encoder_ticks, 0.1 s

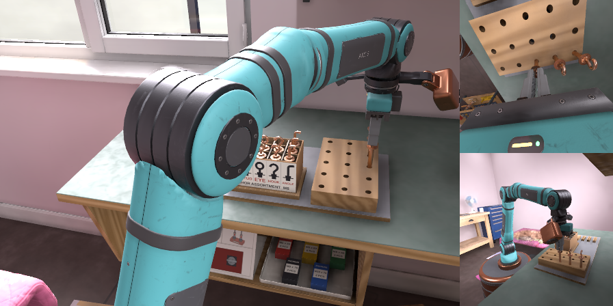R joints 27 19 81 0 80 68, 765 -356 130, 0 0 -100, 100 -8 0, 6. Base. Camera -90 -241 613, 82 21 -53, 21 -98 -6
2353,2265,2967,2049,2959,2821,6,0,0,2048

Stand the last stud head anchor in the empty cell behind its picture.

2352,2262,2914,2049,3014,2823,0,0,0,2048
